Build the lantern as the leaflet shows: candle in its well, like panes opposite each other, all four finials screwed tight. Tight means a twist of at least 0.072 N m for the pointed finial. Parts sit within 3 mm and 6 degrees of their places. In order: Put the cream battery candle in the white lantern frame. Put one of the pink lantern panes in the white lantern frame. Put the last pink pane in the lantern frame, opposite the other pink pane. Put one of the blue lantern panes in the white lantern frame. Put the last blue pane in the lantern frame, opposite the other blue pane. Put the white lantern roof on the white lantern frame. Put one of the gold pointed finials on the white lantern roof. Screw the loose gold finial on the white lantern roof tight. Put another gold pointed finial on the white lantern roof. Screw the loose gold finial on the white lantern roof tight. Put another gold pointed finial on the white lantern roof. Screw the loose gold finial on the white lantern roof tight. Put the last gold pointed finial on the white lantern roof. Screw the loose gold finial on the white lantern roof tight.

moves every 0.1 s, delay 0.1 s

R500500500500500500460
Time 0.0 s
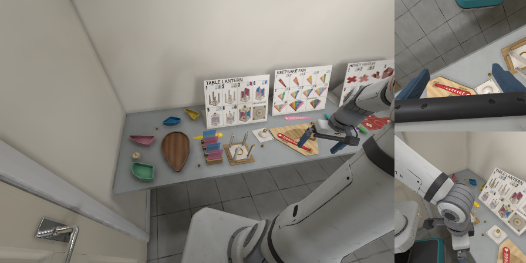C549 R619624336500600500403500523110e566519276 E514549

R491500501500500500460
R478501503500500500460
R463501505500500500460
R451502507500500500460
R443503508500499500500
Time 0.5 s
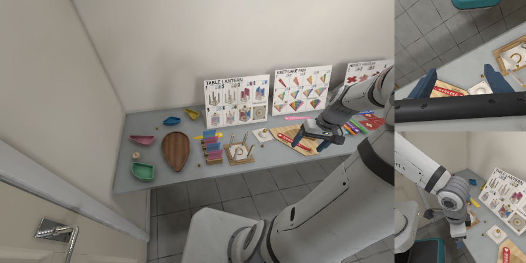C549 R607625338500600500403501523079e562518275 E514549

R441503508
R441503508500498501500
R441503508500496501500
R441502508500496501500
R441502508500496501500
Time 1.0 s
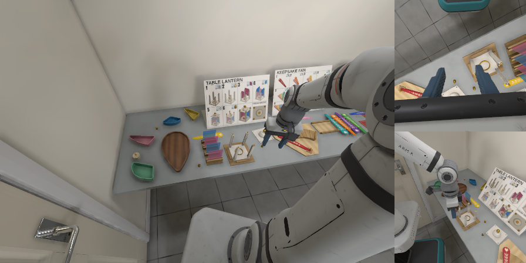C549 R575626342501600500402501519052e552516270 E514549

R441503508500496501500
R441503509500495501500
R441503509500495501500
R441503509501496501500
R441503509501497501500
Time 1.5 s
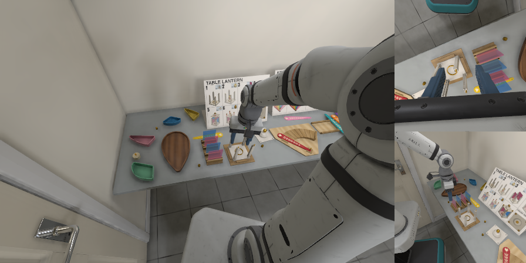C549 R543628347501600500401501511052e546516271 E514549

R441503509500497501500
R441503509500497501500
R440503509
R440503509
R441503509
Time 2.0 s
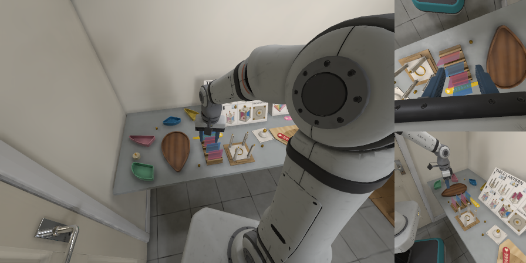C549 R511629351501600500400501507052e538518279 E514549

R441504509500501501500
R440504508500502501500
R440503509500502501500
R441503509500503501500
R441504509500504501500
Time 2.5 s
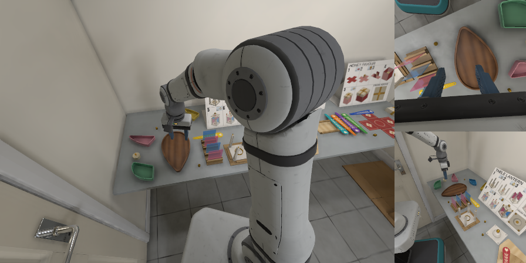C549 R479631356501600500400501509052e524523289 E514549

R441504509500505501500
R441503509500506501500
R441503509500506501500
R441504508500506501500
R441504508500507500500
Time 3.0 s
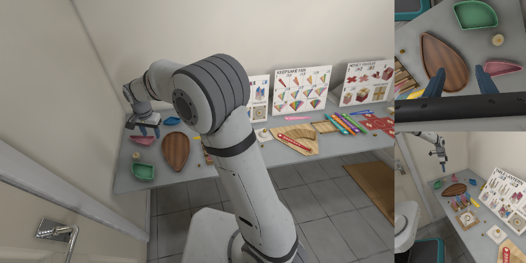C549 R447633360500600500402500519052e506534298 E514549

R443505508500507500500
R446509508501507501500
R455517507501507501500
R466527505500505501500
R479539504500503501500
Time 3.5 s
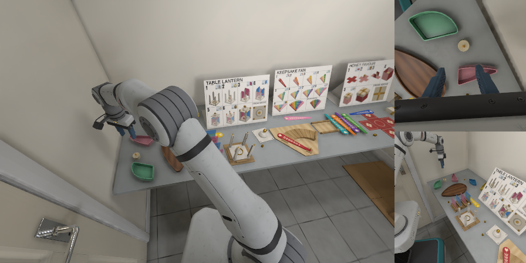C549 R419639364501600500405501532052e487552305 E514549

R490549502
R497553501
R500551500
R501541500
R501529500
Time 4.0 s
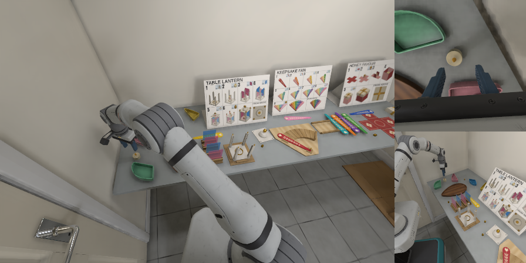C549 R415665364500600500406500534052e479566310 E514549

R500516500
hold
R500500500
hold
hold
E489499
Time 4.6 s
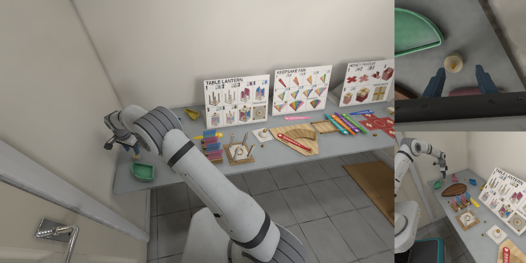C549 R415671365500600500406500534052e477570312 E514549

E464498
E433496
E410495
E407495
E426496
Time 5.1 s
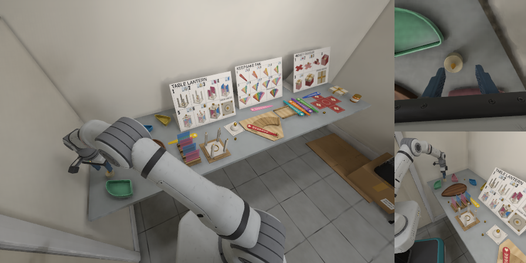C548 R380671334500600500400500506052e456570301 E498548

hold
hold
hold
hold
hold
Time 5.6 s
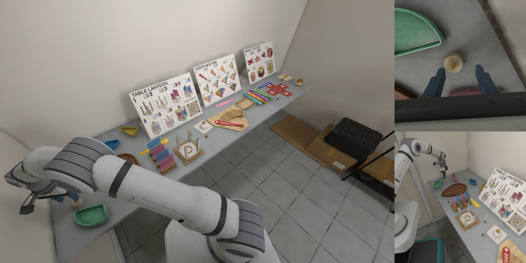C547 R362672308500600500401500486052e442570290 E486547

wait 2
R507504499
R512509499
R509512499
R503515500
R500516500
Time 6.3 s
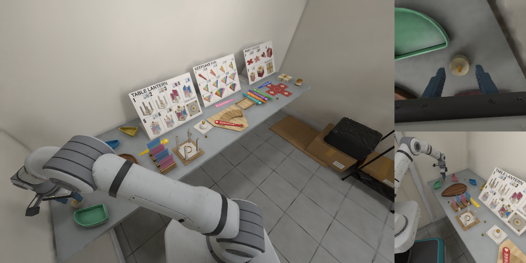C547 R365675307500600500401500486052e443569290 E486547

R500512500
R501507500
hold
hold
hold
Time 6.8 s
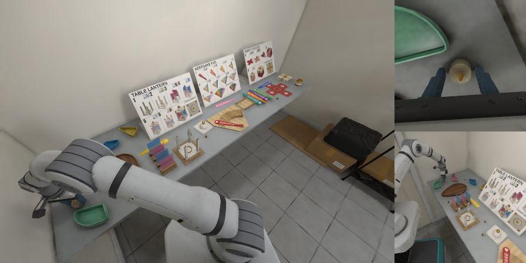C547 R365680307500600500401500486052e441572291 E486547

R500499500500500500495
hold
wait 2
R500500500500500500495
hold
R500500500500500500495
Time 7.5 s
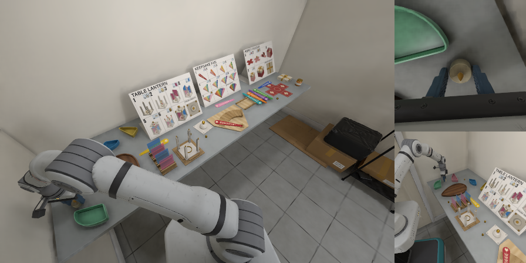C547 R365680307500600500401500486042e441572291 E486547

hold
R500500500500500500495
hold
R500500500500500500495
hold
R500492500
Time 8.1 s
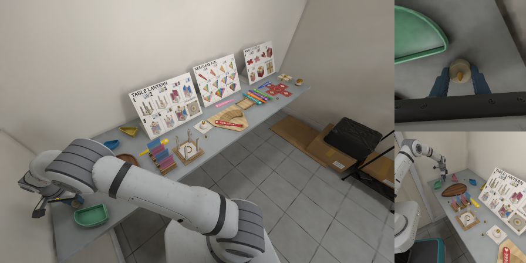C547 R365680307500600500401500486036e441572291 E486547

R500478500
R500462500
R500450500
R500444500
R500443500
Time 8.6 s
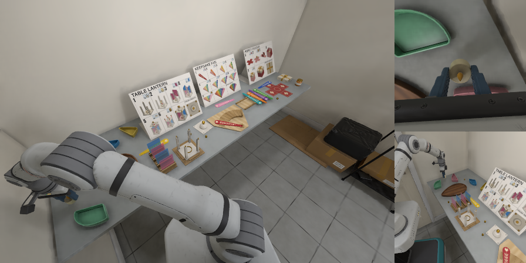C547 R365665307500600500401500486036e445564290 E486547

R502444501
R505446502500501499500
R514455508500503500500
R529472517500505500500
R542486525500507500500
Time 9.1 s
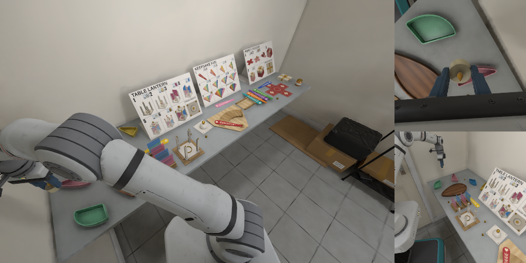C547 R368636309500600500401500488036e455551289 E486547

R549495530500508499500
R552499531500509499500
R553500531500510499500
R553499531500510500500
R553499532500510500500
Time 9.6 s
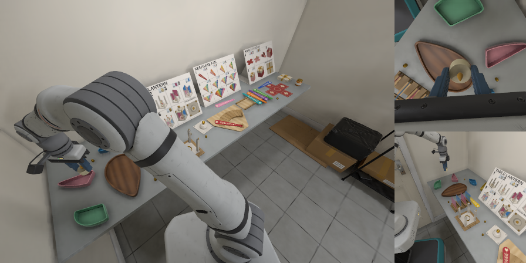C547 R394633325500600500400500504036e473536294 E486547

R553499532500511499500
R553499532500512499500
R553500531500513499500
R553500532501513499500
R553499532501513499500
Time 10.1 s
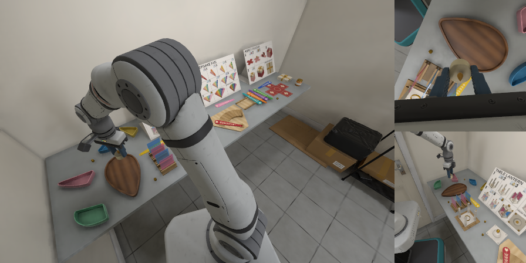C547 R423633342499600499403500525036e490527298 E486547

R553499532500514500500
R553500532500515500500
R553500532501515499500
R553500532501515499500
R553499532500516499500
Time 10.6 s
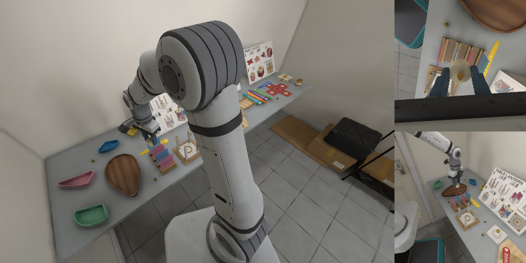C547 R452633359499600500413500550036e503523302 E486547

R554499532500516499500
R553500532500516499500
R547505528500514499500
R536515522501511499500
R522520515501507500500
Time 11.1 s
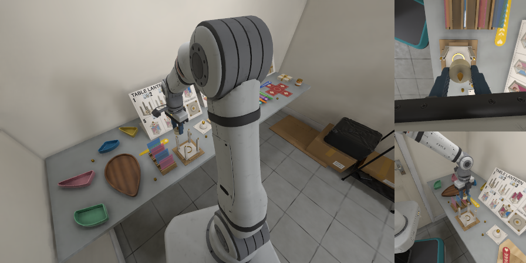C547 R481634376500600499432500573036e513523307 E486547

R510520508
R503514502500501499500
R501506500
hold
R500500500
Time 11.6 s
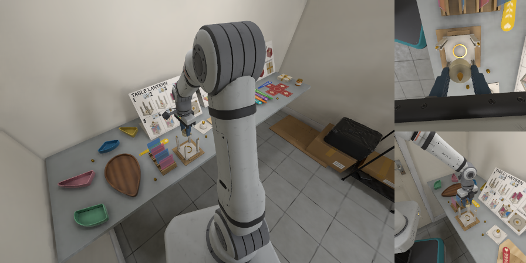C547 R487642380500600500437500577036e513525313 E486547

hold
R501505500
R503513501
R504522501
R503529501
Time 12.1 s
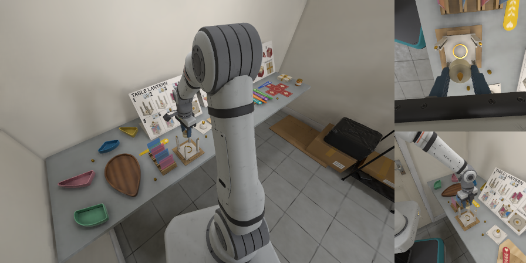C547 R488646380500600500437500578036e513526315 E486547

R502534500
R501537500
R500539500501501501500
R500538500
R500532500500500500500
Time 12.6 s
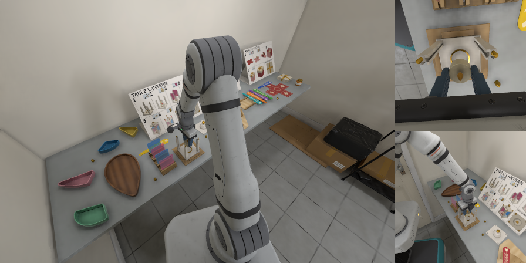C547 R488666381500600500437500578036e509533326 E486547

R500523500
R500516500
R500511499
R500507499
hold
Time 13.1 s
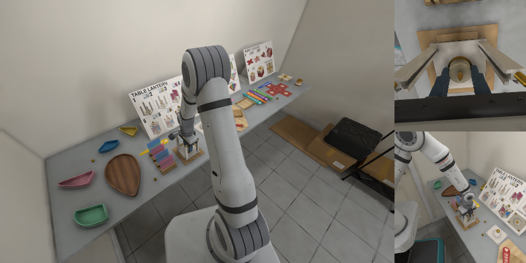C547 R488677381500600500437500578036e506540334 E486547

hold
R500501500500500500515
R500501500500500500510
hold
hold
R500491500
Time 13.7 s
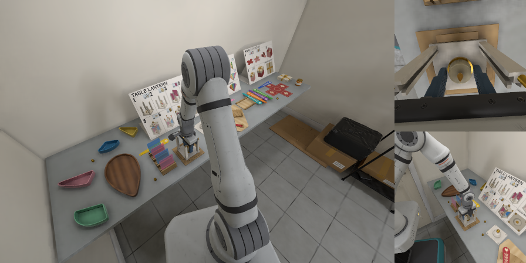C547 R488677381500600500437500578046e506540334 E486547

R500478500500501500500
R500462500500503500500
R500448500500506500500
R498444497500507500500
R494448492500506500500
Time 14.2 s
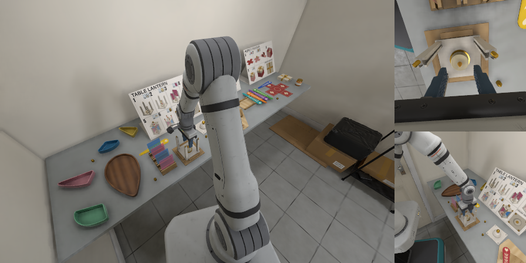C547 R488662381500600500441500581046e510532324 E486547

R483463482
R470483467499499500500
R461497457499495500500
R459501455500493500500
R463504458500494500500
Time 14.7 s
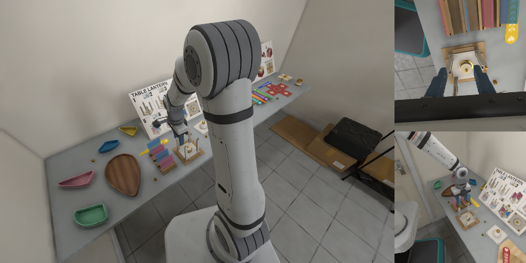C547 R477646367500600500443500582046e510524308 E486547

R469509464499495500500
R478514476
R489517488500500501500
R496514496500501501500
hold
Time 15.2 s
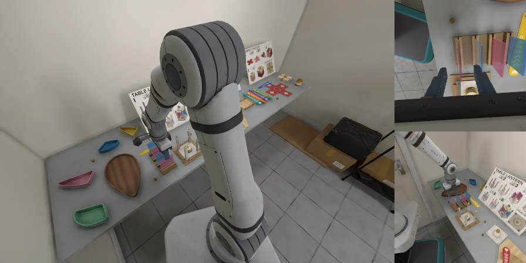C547 R463651351500600501437500578046e503524304 E486547

hold
R500500500
hold
R501505501500500500495
R503513501
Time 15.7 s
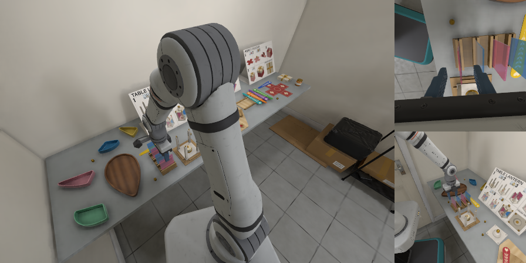C547 R462653351500600500438500578046e502525305 E486547

R504519501500499500500
R502520501500499500495
R501514501500500500495
R500506500500500500495
R500501500500500500495
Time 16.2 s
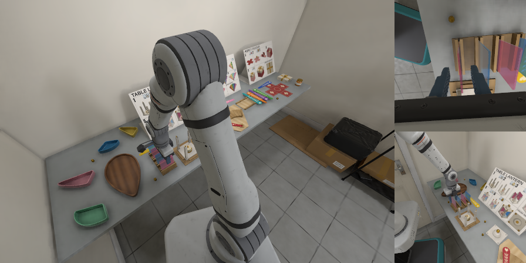C547 R463661352500600500437500578036e498528310 E486547

R500500499500500500495
R500500500500500500495
R500500500500500500495
R500500500500500500495
R500500500500500500495
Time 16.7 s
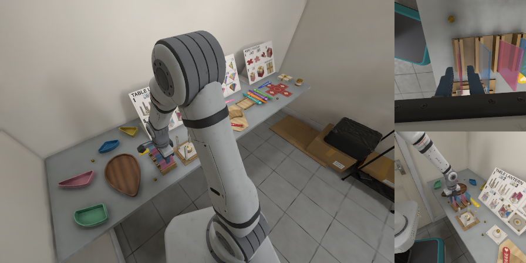C547 R463662352500600500437500578024e498528310 E486547

R500499500500500500495
R500499500500500500495
R500500500500500500495
R500500500500500500496
R500500500500500500497
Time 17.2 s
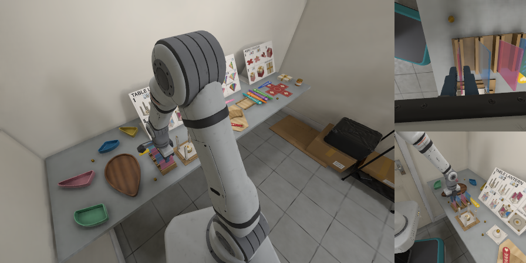C547 R463662352500600500437500578011e498528310 E486547

R500500500500500500497
hold
R500498500500500500497
R500488500
R500475500
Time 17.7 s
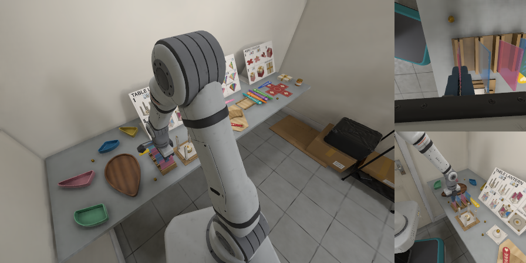C547 R463661352500600500437500578002e498528310 E486547

R500464500500498500504
R500457500500495500500
R500450500500493500500
R503446501500492500500
R514456509
